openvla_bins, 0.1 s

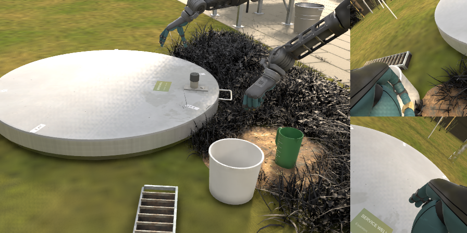R -7 -360 1716, -3 89 46, -100 -5 4, 96, tips 15 -12 123, 21 106 124, 4 106 125, -13 107 122. L 292 -19 1305, -2 89 46, 82 -25 52, 2, tips 18 -32 106, 19 -54 107, 7 -45 63, -10 -42 56. Base. Camera 801, 3 -89 -46

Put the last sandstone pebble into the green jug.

128 128 128 128 128 128 255 128 128 128 128 128 128 128 128 128 128 128 128 128 128 128 128 128 128 0 128 128 128 128 128 128 128 128 128 128 128 128 119 125 138
